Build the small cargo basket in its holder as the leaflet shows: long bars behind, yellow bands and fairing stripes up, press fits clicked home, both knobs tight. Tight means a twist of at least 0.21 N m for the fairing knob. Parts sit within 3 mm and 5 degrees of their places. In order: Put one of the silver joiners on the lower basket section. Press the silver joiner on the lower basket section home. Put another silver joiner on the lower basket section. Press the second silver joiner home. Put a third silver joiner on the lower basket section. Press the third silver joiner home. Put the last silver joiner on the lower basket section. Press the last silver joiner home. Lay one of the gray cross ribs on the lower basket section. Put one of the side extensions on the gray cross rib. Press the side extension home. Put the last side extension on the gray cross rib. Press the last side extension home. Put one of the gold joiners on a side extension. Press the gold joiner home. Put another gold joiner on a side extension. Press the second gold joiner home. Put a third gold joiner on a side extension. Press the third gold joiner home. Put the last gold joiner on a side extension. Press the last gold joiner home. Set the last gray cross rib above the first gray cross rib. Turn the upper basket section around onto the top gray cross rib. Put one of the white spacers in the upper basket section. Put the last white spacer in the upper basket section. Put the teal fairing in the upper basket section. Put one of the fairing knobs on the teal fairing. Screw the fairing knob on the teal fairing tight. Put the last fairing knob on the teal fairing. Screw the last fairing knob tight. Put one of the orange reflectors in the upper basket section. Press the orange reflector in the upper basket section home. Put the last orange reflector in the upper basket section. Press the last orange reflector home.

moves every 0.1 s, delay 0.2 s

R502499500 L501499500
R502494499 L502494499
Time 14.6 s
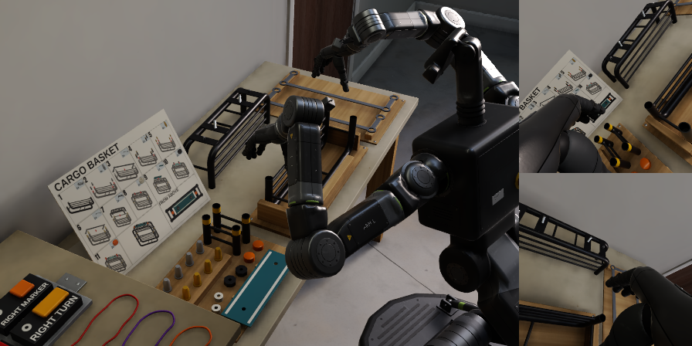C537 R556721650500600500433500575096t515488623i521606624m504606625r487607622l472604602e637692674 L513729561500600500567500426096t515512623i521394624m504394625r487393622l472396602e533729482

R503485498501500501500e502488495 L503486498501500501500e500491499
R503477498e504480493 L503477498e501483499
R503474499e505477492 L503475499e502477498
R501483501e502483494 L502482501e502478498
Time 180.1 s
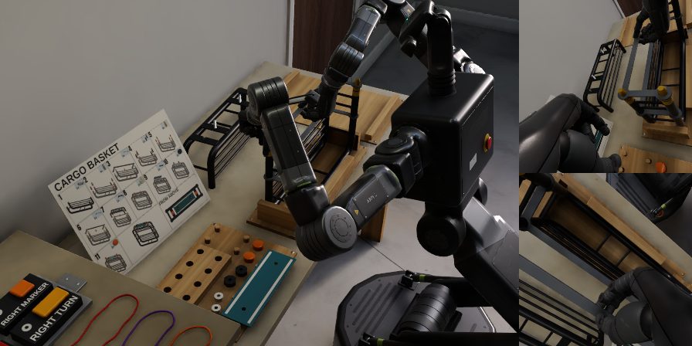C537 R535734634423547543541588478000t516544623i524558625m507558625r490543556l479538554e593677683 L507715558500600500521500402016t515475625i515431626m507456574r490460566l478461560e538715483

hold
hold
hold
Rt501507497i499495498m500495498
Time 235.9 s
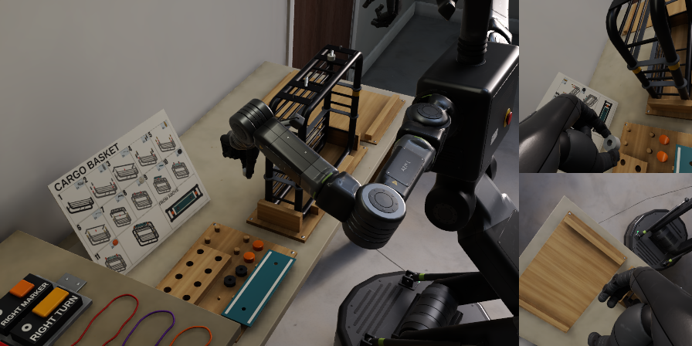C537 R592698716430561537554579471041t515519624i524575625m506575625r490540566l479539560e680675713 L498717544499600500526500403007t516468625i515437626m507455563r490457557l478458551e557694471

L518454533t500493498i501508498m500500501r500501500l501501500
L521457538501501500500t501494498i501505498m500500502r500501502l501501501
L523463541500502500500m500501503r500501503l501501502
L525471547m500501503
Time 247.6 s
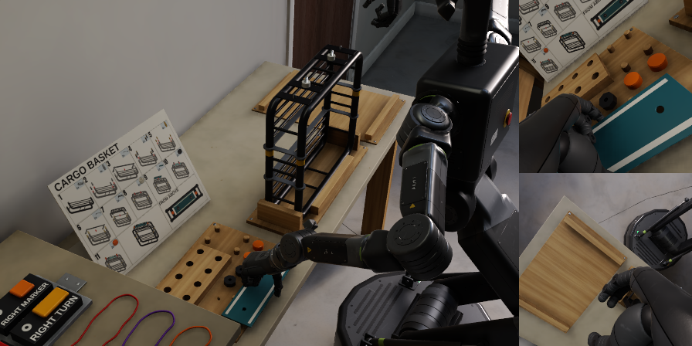C537 R592698716430561537554579471041t515519624i524575625m506575625r490540566l479539560e680675713 L505793520498600501588502453051t515499625i515409626m506456572r490460564l479461558e579706464

L499471501m500500497e509490496
Re500500500 L500459502m501500497r500500497l500500498e513488496
L500452502m501500497r500499497l500500498e515487497
L500450502e513489498
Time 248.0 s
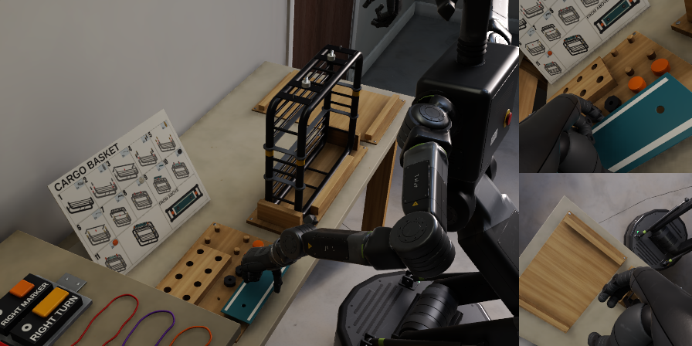C537 R592698716430561537554579471041t515519624i524575625m506575625r490540566l479539560e680675713 L505785520498600501588502453051t515499625i515410626m506456569r490460561l479460555e582703463

L499449504m500500497r500499497l500499498e512492498
L498446506e508495499
L497443508e504497499
L497442510m500499498r500499499l500499499e496498501
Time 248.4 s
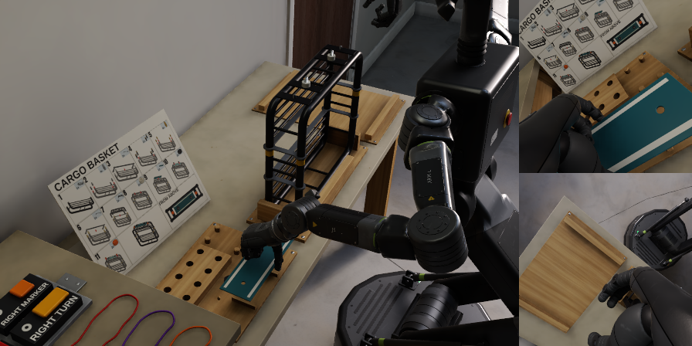C537 R592698716430561537554579471041t515519624i524575625m506575625r490540566l479539560e680676713 L505768521498600501588502453051t515499625i515410626m507456566r490459558l479460553e586700462

L497441511e490498502
L496440512500500499500e484499502
L496440513t501486500r499499499l500499499e479498503
L496440513e473498505
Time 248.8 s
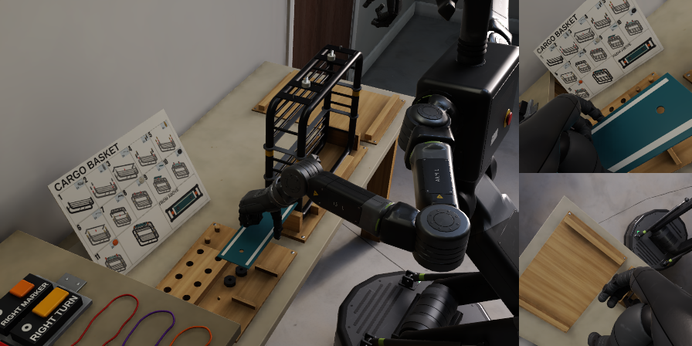C537 R592698716430561537554579471041t515519624i524575625m506575625r490540566l479539560e680675713 L504745524498600500588502453051t515499625i515410626m507456563r490458557l478459552e586699462

L496440513e468497507
L496440512
L496441512500500499500
L496440513
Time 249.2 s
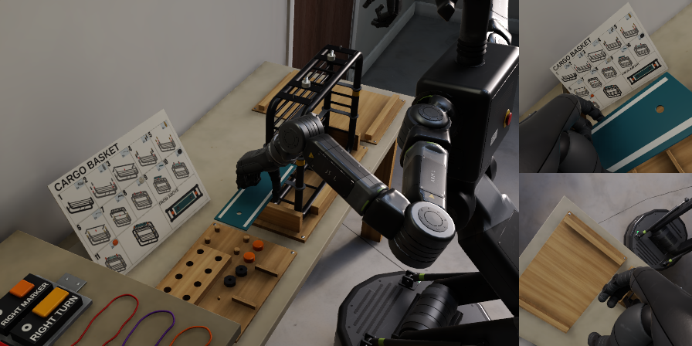C537 R592698716430561537554579471041t515519624i524575625m506575625r490540566l479539560e680676713 L503719529499600501588501453051t516499625i515410626m507455563r490458556l478458551e573698464

L499442519
L503446526
L509455535
L514466544
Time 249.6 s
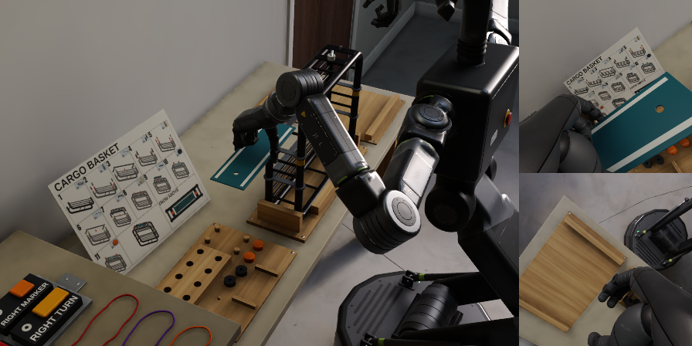C537 R592698716430561537554579471041t515519624i524575625m506575625r490540566l479539560e680676713 L502696535499600501588501453051t516499625i515410626m507455563r490458556l478458551e555693472

L519479551e459482535
L523490555e464481534
L525496556e467481536
L525500556e468482539
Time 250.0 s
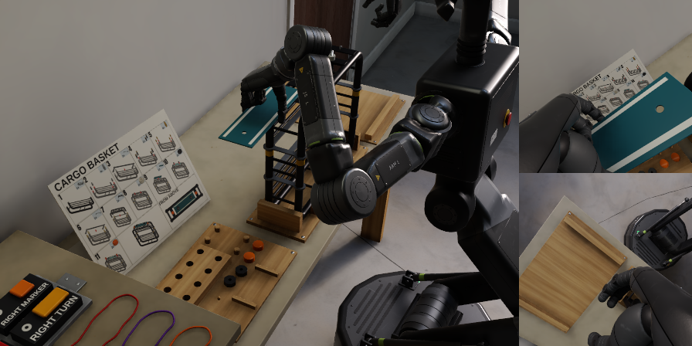C537 R592698717430561537554579471041t515519624i524575625m506575625r490540566l479539560e680675713 L508684553499600501588501453051t516499625i515410626m507455563r490458556l478458551e538687485

L525500556e469480545
L525500556e476473544
L525501555e484466541
L526500555e490461540
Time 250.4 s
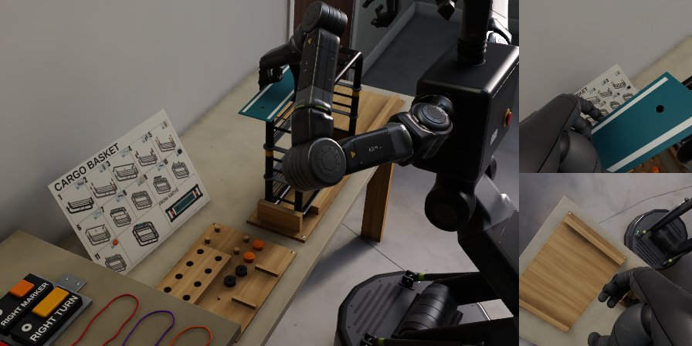C537 R592698717430561537554579471041t515519624i524575625m506575625r490540566l479539560e680675713 L517684572499600500588501453051t516499625i515410626m507455563r490458556l478458551e529681497

L526500554e495459542
L526500555e497461547
L525500554e497468552
L525501555e498474556
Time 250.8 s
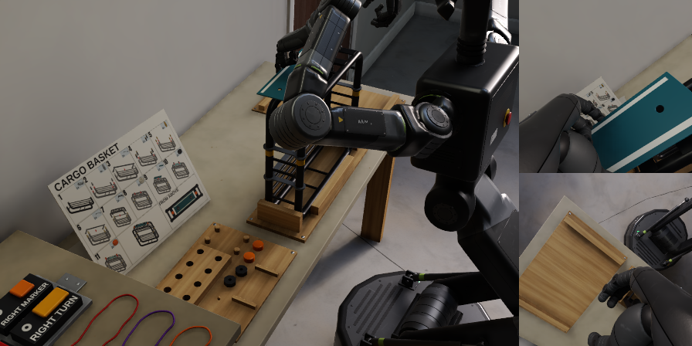C537 R592699717430561537554579471041t515519624i524575625m506575625r490540566l479539560e680675713 L529684597500600500588500453051t516499625i515410626m507455563r490458556l478458551e524662518

L525505553
L524512550
L521515540
L516515529
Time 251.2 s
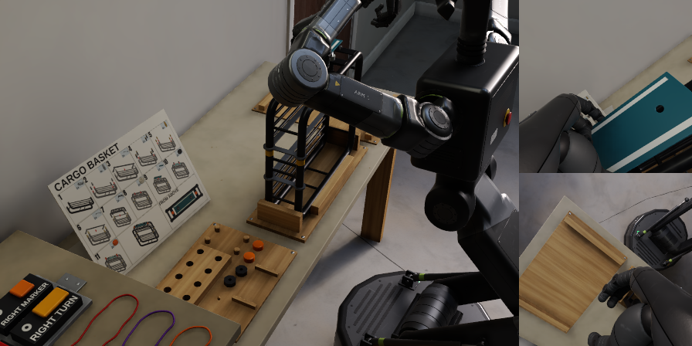C537 R592699717430561537554579471041t515519624i524575625m506575625r490540566l479539560e680675713 L538685616500600500588500453051t516499625i515410626m507455563r490458556l478458551e524655536

L510511517
hold
L501500500
hold
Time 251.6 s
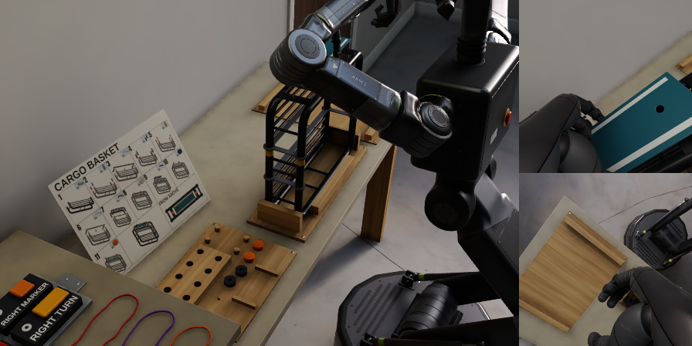C537 R592699717430561537554579471041t515519624i524575625m506575625r490540566l479539560e680675713 L545691630500600500588500453051t516499625i515410626m507455563r490458556l478458551e524654551

hold
L500499499
hold
L500499498
L500499497
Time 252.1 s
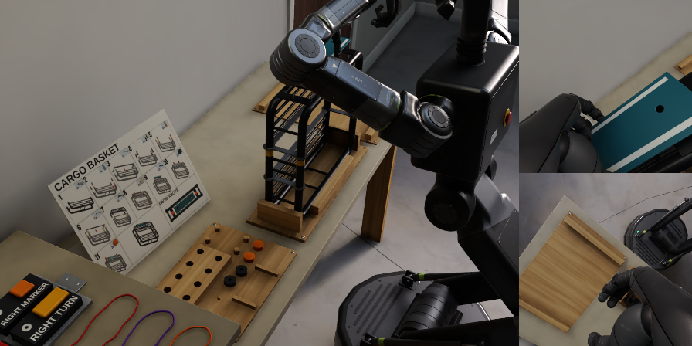C537 R592699717430561537554579471041t515519624i524575625m506575625r490540566l479539560e680675713 L545691630500600500588500453051t516499625i515410626m507455563r490458556l478458551e524654551

hold
hold
hold
Lr500499500l501501501
hold
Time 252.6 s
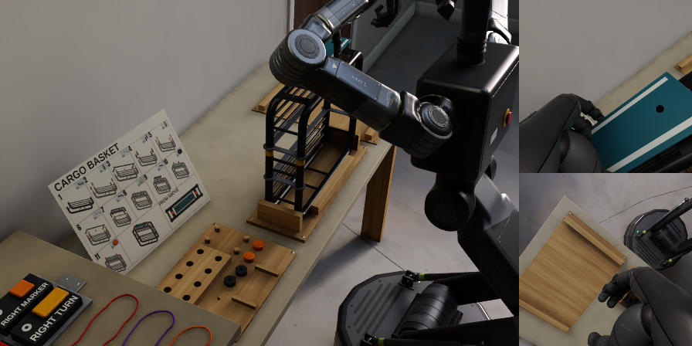C537 R592699717430561537554579471041t515519624i524575625m506575625r490540566l479539560e680675713 L545692629500600500588500453051t516499625i515410626m507455563r490457556l478459551e524654551

hold
Ll501501501
hold
Ll501501501
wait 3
L501504499499500500500
L501509499498500501500
L500513499498500501500
L500513499
L500513499499500500500
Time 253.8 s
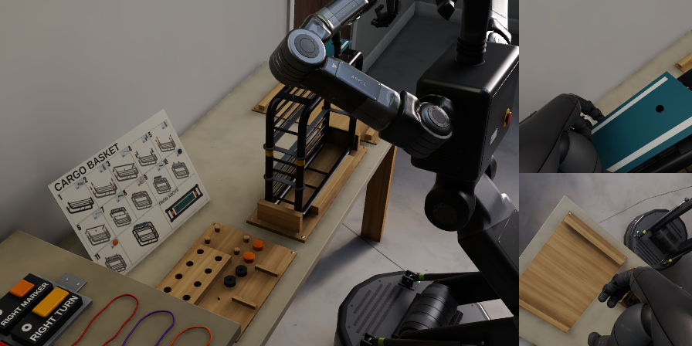C537 R592699717430561537554579471041t515519624i524575625m506575625r490540566l479539560e680675713 L545694629499600499588500453051t516499625i515410626m507455563r490457556l479460552e524655552

L500512498
L500508498
hold
hold
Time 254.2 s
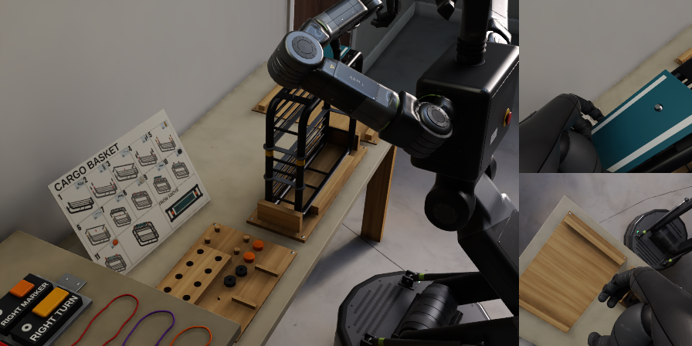C537 R592699717430561537554579471041t515519624i524575625m506575625r490540566l479539560e680675713 L545699629499600497588500453051t516498625i515410626m507455563r490457556l479460552e523657553

L500499499
hold
Lt500493500i500506500l500501501
Lt501500500i500500501l500500501
Lt500501500i500499500l500499500
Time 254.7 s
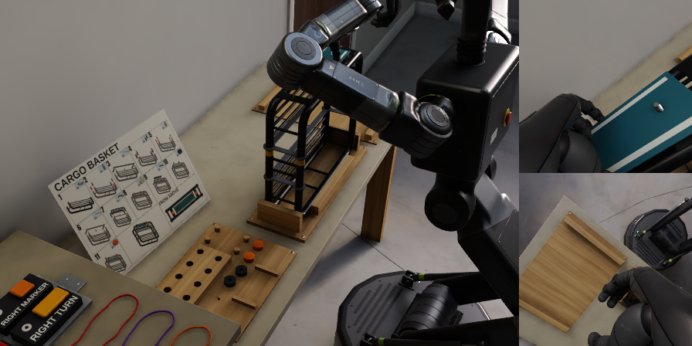C537 R592699717430561537554579471041t515519624i524575625m506575625r490540566l479539560e680675713 L545700629499600497588500453051t516499625i515410626m507455563r490457556l479460552e523657553

Lt500502500i500499500l500499500
Lt500502500i500499500
Lt500502500i500498500
Lt500504500i500495500m500501504r500502503l501500502
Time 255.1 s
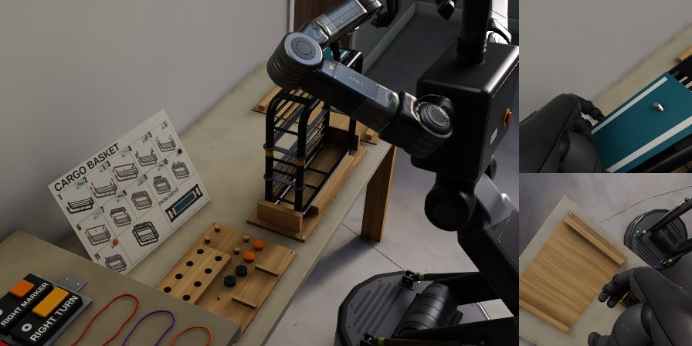C537 R592699717430561537554579471041t515519624i524575625m506575625r490540566l479539560e680675713 L545700629499600497588500453054t516501624i515408626m507455563r490457556l478460552e523657553

Lt499503500m500502507r500501503l500500503
Lm500501509r500502506l500501503
hold
L500495498m499499504r500500504l501500502
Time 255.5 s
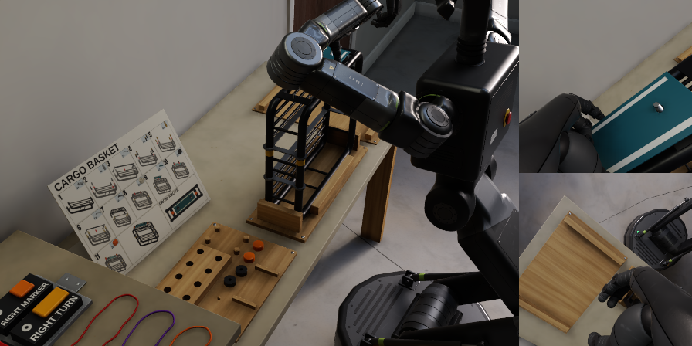C537 R592699717430561537554579471041t515519624i524575625m506575625r490540566l479539560e680675713 L545700629499600497588500453060t516505624i515403626m507457567r490458558l478460554e523657553

L500486498r500500502l501500502
L497477493m500500502r500500502e505489491
L492472484r500500502l500500502e505488480
L489475478r500500502e507485470
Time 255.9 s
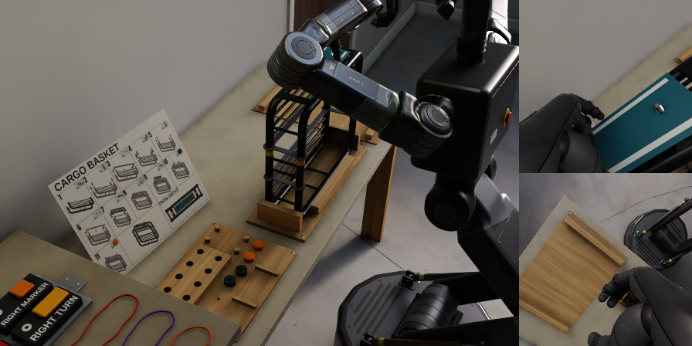C537 R592699717430561537554579471041t515519624i524575625m506575625r490540566l479539560e680675713 L545697629499600497588500453061t515505624i515402626m506456573r490459564l478460557e524655552

L489482477e506489470
L492490482r500501501
L496495490l501501501
hold
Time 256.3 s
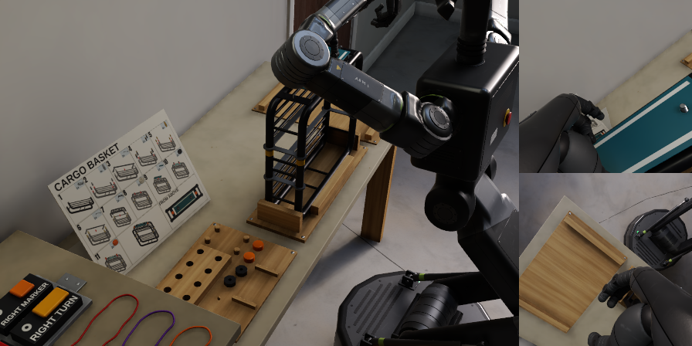C537 R592699717430561537554579471041t515519624i524575625m506575625r490540566l479539560e680675713 L541688622499600498588500453061t515505624i515402626m506457574r490459566l478460559e526651541

hold
hold
L495500490t500497500i500502500
L489500478500501500500t500491500i500508500
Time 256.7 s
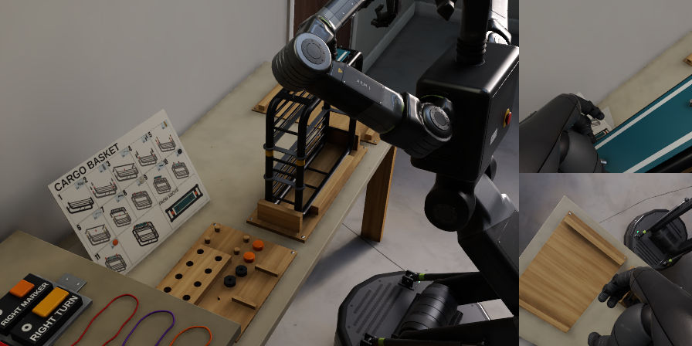C537 R592699717430561537554579471041t515519624i524575625m506575625r490540566l479539560e680676713 L540688621499600497588500453061t515505624i515402626m506457574r490460566l479461560e526651540

L482500464501503500500t500488500i500511500
L477500454501504500500t500488500i500511500
L473500447500505500500t500488500i500511500
L472499445500505500500t500489500i500510500e509528438
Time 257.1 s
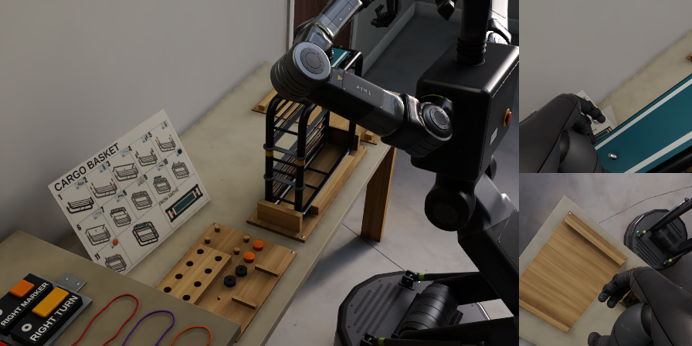C537 R592699717430561537554579471041t515519624i524575625m506575625r490540566l479539560e680675713 L535688611499600498587500451046t515495624i515412626m506457574r490460566l479461560e524657526

L472499445500505500500t500497500i500503500m500500499r500500499l500500499
L472500444500504500500t500501500i500501500m499500500r500500499l500499500
L472501445500504499500t500498500i500502500r500499500
L472504446500505499500i500507499m500500499r500500499
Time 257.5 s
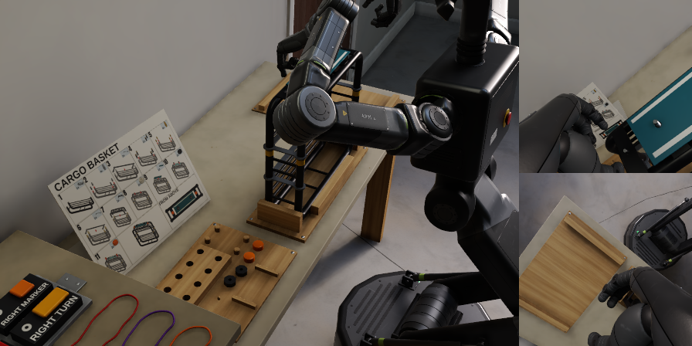C537 R592699717430561537554579471041t515519624i524575625m506575625r490540566l479539560e680675713 L524688590499600499584500445031t515485624i515421626m506457574r490460566l479461559e529670502

L473511448500505500500t500499500i500502500m501500500r500500501
L474521450500505500500t500498500i500503500
L477532457500505500500t500499500i500498500m500500501l500501500
L480542463499506500500i500499500
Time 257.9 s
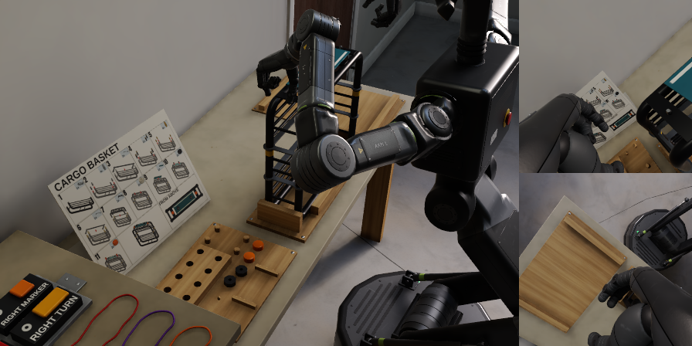C537 R592699717430561537554579471041t515519624i524575625m506575625r490540566l479539560e680675713 L513691569499600499580500440028t515484624i515425625m506457574r490460566l478460560e539684485

L485549471499505500500
L487552476500505500500
Re501500500 L489554479501505500500e533521481
L488555479500505500500e531519484
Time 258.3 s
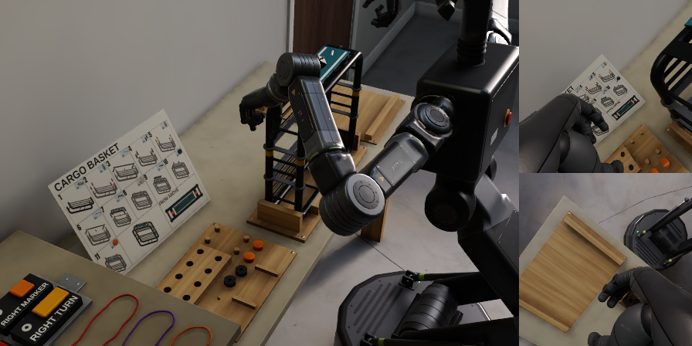C537 R592698717430561537554579471041t515519624i524575625m506575625r490540566l479539560e680675713 L505708555500600499575499434027t515483624i515424625m506457574r490460567l478461560e552695473

L489555479500504500500
L488556478500504500500
L488556478500504500500
L488555479501505501500e517505495
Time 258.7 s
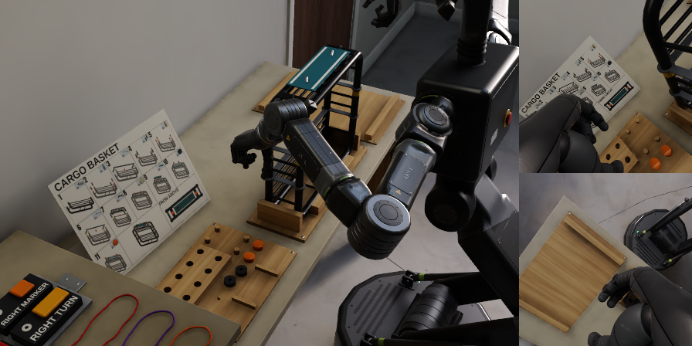C537 R592698717430561537554579471041t515519624i524575625m506575625r490540566l479539560e680675713 L501730546500600499571499429027t515483624i515424625m506457574r490460567l478461560e563700468

L489555480501504501500e511503497
L490555481500503500500e506502499
L492551484500502500500e499499501
L493547488500502500500e496499502
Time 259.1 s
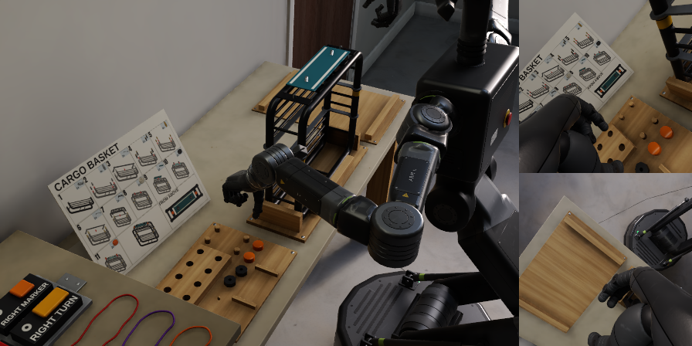C537 R592698716430561537554579471041t515519624i524575625m506575625r490540566l479539560e680675713 L496753538500600500566500425027t515483624i515424625m506457574r490460567l478461560e568701466

L495540493
L497537495500501500500
L498533498500502500500
L499533498
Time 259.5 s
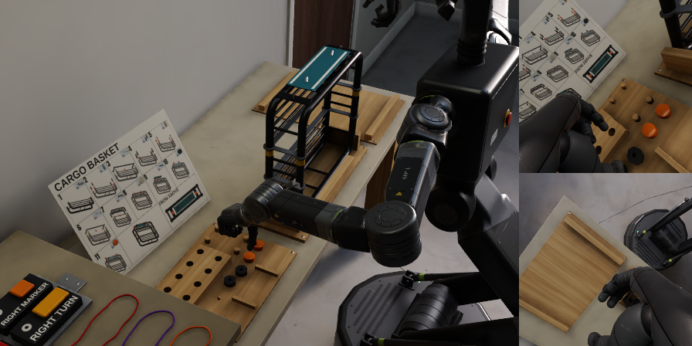C537 R592698716430561537554579471041t515519624i524575625m506575625r490540566l479539560e680675713 L494771534500600500565500424027t515483624i515424625m506457574r490460567l478461560e565700468

L499530500e483492506
L500525500e484492506
L500515501e489494505
L500506500
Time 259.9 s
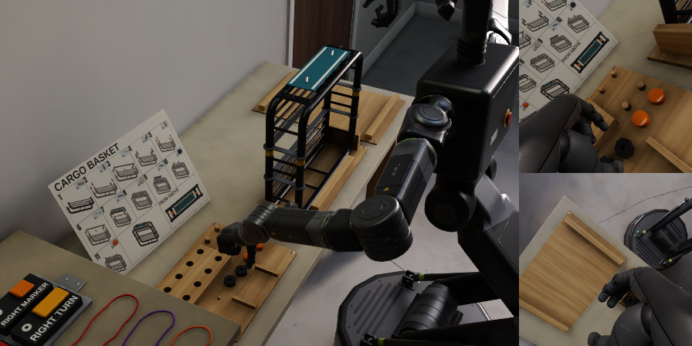C537 R592698716430561537554579471041t515519624i524575625m506575625r490540566l479539560e680675713 L493784533501600500563500423027t515483624i515424625m506457574r490460567l478461560e558698470

hold
hold
hold
hold
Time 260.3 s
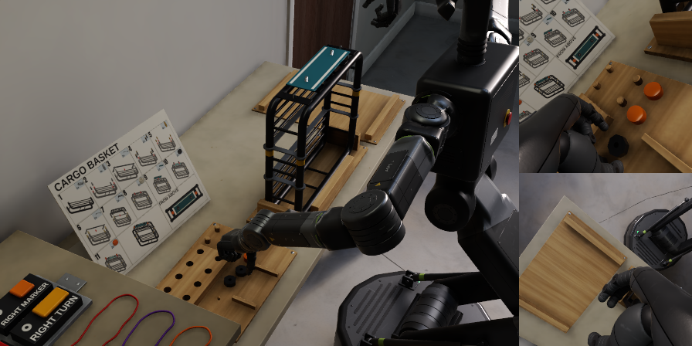C537 R592699716430561537554579471041t515519624i524575625m506575625r490540566l479539560e680675713 L493787533500600500563500423027t515483624i515424625m506457574r490460567l478461560e557697471

hold
L500499502
hold
L500499502
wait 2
L500510501t500495500i500505500
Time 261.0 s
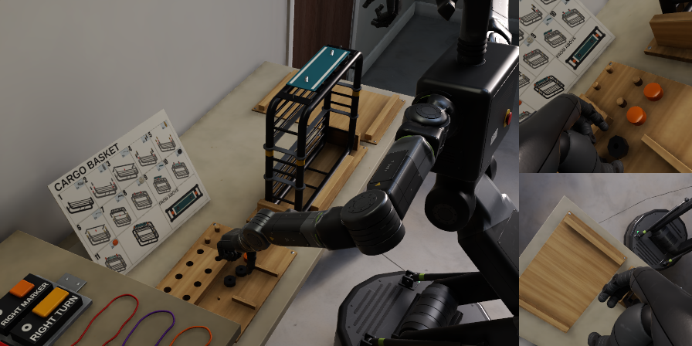C537 R592698717430561537554579471041t515519624i524575625m506575625r490540566l479539560e680675713 L493787533500600500563500423027t515483624i515424625m506457574r490460567l478461560e557697471

L500518501
L500517500t500495500i500505500
Lt500496500i500505500
L500500500500500501500t500496500i500505500
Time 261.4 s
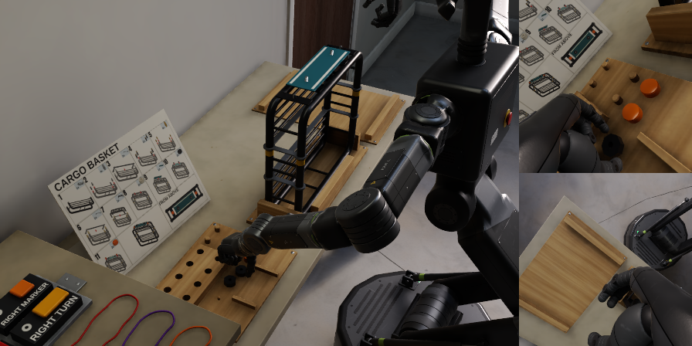C537 R592699717430561537554579471041t515519624i524575625m506575625r490540566l479539560e680675713 L493792533501600500563500423021t515478625i515428626m506457574r490460567l478461560e554697473

Lt500496500i500505500
Lt500495500i500506500
Lt500499500i500502500
Lt500495499i500505499m500500499r500500499l501499499
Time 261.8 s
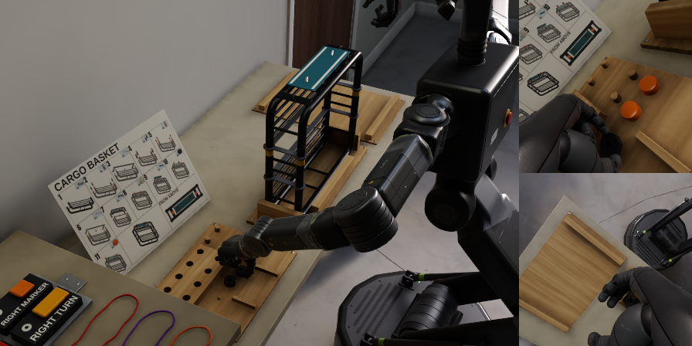C537 R592698716430561537554579471041t515519624i524575625m506575625r490540566l479539560e680675713 L493792533500600500563500423015t515475625i515432626m506457574r490460567l478461560e554697473

Lt500491497i501509497m500500497r500500497l501499497
Lt501488497i502512497
Lm500500497r500500497l501500497
Lt501488497i501512497m500500497r500500497l501500498
Lm500500497r500500497l500500498
Lm500500497r500500497l500500498
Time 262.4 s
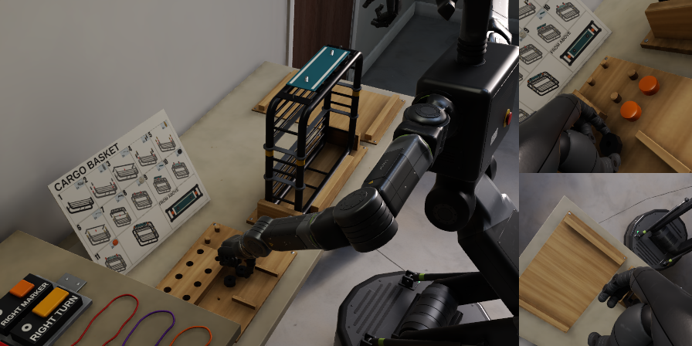C537 R592698716430561537554579471041t515519624i524575625m506575625r490540566l479539560e680675713 L493792533500600500563500423013t515474624i516434626m506457571r490460563l479460556e554697473

L500494501
L500485501m500500497r500499497l500499498
L500471501
L501459501500498500500m500500497r500499497l500499498
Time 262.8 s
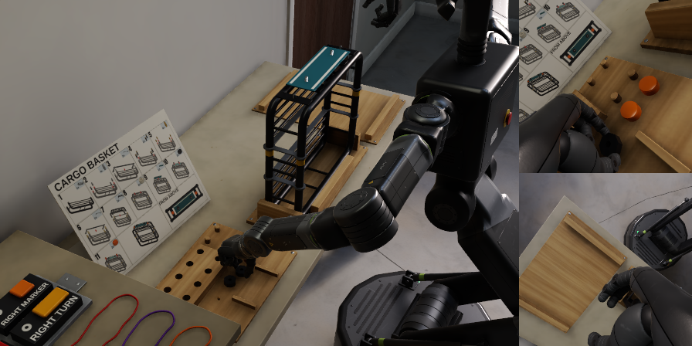C537 R592699717430561537554579471041t515519624i524575625m506575625r490540566l479539560e680675713 L493791533500600500563500423013t515474624i515434626m506457568r490460560l479460554e555697472

L501451502500497500500
L502448504500496500500
L504446508500495499500m500499498r499499499l500499499
L506445512500494499500
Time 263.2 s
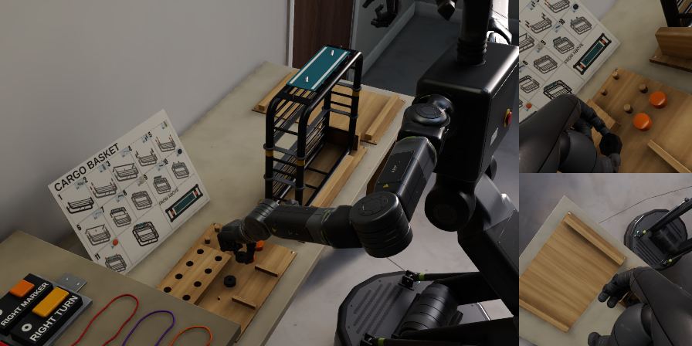C537 R592698716430561537554579471041t515519624i524575625m506575625r490540566l479539560e680675713 L493775534499600500565500424013t515474624i515434626m507457564r490459557l478459552e564697468

L507445515500494500500
L509445518500493500500m500499500r500498499
L510445519500492500500
L510446521500490499500
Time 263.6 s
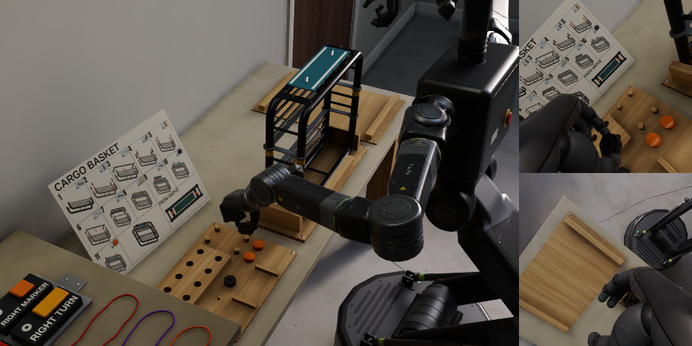C537 R592698716430561537554579471041t515519624i524575625m506575625r490540566l479539560e680675713 L496753538499600500571501430014t515474624i515434626m507456563r490458556l478458551e568697466

L510446521500489499500
L511446522499489499500
L511446521500489500500
L511447522500489500500
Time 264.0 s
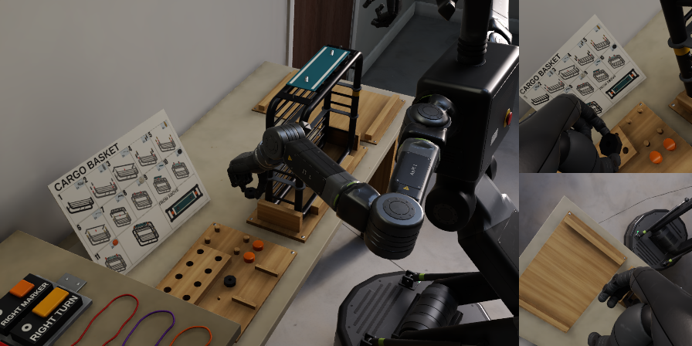C537 R592698716430561537554579471041t515519624i524575625m506575625r490540566l479539560e680675713 L500732546500600500580500441014t515474624i515434626m507455563r490457556l478458551e562696468

L510446522500489500500
L510446522499489499500
L512448524500488499500
L514451528500488499500
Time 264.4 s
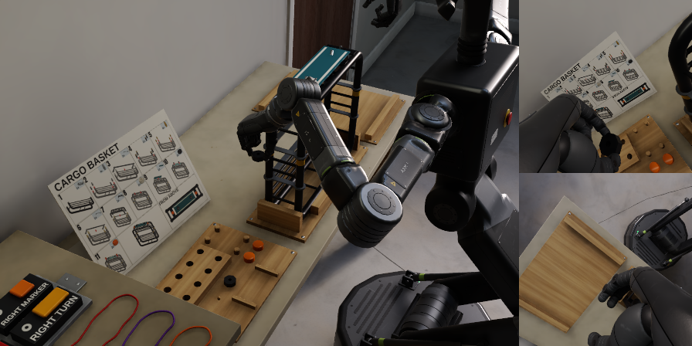C537 R592698716430561537554579471041t515519624i524575625m506575625r490540566l479539560e680675713 L504713553499600500588501452014t515474624i515434626m507455563r490457556l478458551e553693473

L518457535500488500500e458470544
L521466542499487500500e460464550
L524476547499487500500e466461553
L526487550500488499500e477456552
